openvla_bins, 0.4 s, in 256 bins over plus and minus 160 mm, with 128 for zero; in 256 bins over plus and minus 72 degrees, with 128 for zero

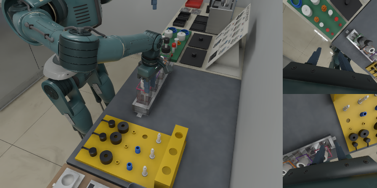R 34 -28 856, 0 73 68, -55 57 -61, 34. L 68 -487 1148, 1 73 68, 9 68 -73, 56. Base. Camera 740, 0 -73 -68

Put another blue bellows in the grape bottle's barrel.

111 204 104 128 128 128 79 128 128 128 128 128 128 129 128 128 128
